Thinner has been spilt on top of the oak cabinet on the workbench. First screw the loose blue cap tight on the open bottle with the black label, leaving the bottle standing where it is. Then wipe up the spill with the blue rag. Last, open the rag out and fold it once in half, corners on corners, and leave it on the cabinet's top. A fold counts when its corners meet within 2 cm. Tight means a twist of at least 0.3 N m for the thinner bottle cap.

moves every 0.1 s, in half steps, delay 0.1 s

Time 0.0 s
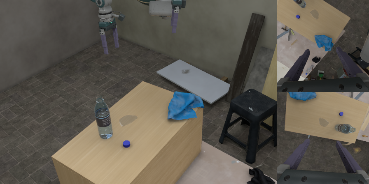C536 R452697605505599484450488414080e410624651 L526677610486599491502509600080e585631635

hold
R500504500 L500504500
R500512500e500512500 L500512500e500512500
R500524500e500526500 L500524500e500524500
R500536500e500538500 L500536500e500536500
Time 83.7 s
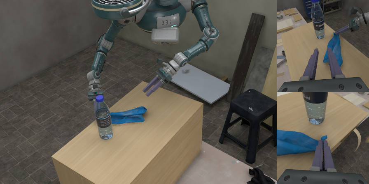C536 R425786583509565424401500488002e436725677 L488750584424556467460500592026e575705640

Re495536515 L500546500e500546500
Re494534513 L500546500e498546500
Re494534513 L500546500e498544500
Re494534511 L500544500e498544500
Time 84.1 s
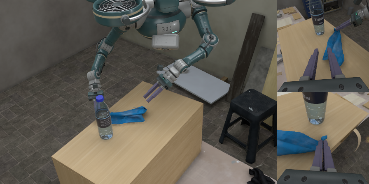C536 R425786583509565424401500488002e434732680 L488760584424556467460500592026e575714640

Re494534509 L500542500e500542500
Re494534509 L500540500e500540500
Re493534507 L500538500e502540498
Re493532505 L500536500e502538498
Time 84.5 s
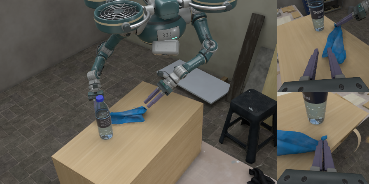C536 R425786583509565424401500488002e433739682 L488768584424556467460500592026e575723640

Re493526503 L500530500e500532500
Re494520503 L500526500e500526500
R500502498e496516503 L500522500e500522500
Re496514503 L500518500e500516500
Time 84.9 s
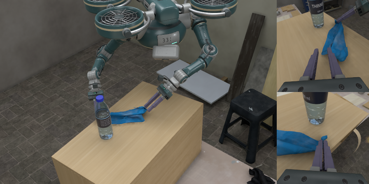C536 R425786583509565424401500488002e432744683 L488774584424556467460500592026e575730640

R500502500 L500510500e500510500
hold
hold
L500502500
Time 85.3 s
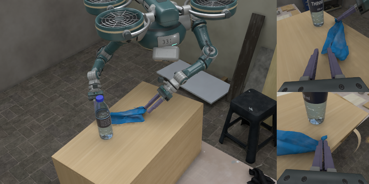C536 R425786583509564424401500488002e431746683 L488776584424556467460500592026e575732640

hold
hold
L491510496500504500503
L480522490500508498500
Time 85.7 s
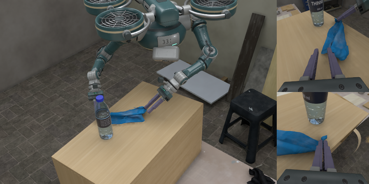C536 R425786583509565424401500488002e431746683 L488776584424556467460500592026e575732640

L469532486500512498500
L464538482500514500500
L469538488500512500500
L479536498498508500500
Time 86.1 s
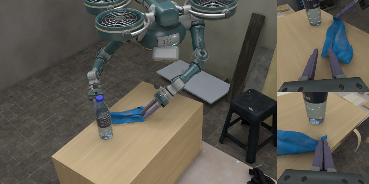C536 R425786583509564424401500488002e431746683 L482783581421556474469500595029e563734640

L492532502
L497528505
R500500500 L501518504
L500510502
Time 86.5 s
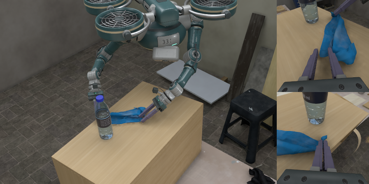C536 R425786583509564424401500488002e431746683 L480789582420556476471501596029e553736641

hold
L502504500502500498497
hold
hold
